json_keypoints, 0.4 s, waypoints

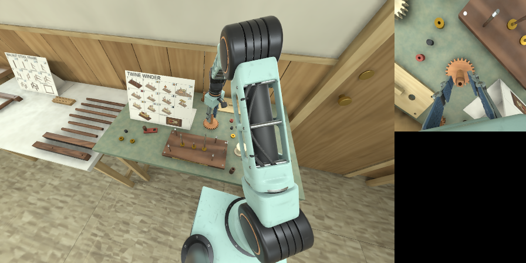R 533 215 73, 0 0 -100, -88 48 0, 45. Base. Camera -11 155 691, 55 16 -82, 27 -96 0
{"arm": {"points": [532.8, 215.4, 193.4, 561.1, 199.8, 73.4, 504.4, 230.6, 73.4]}, "base": [0.0, 0.0, 0.000]}

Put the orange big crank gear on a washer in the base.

{"arm": {"points": [532.9, 215.5, 193.1, 544.0, 209.6, 73.1, 522.4, 221.3, 73.1]}}
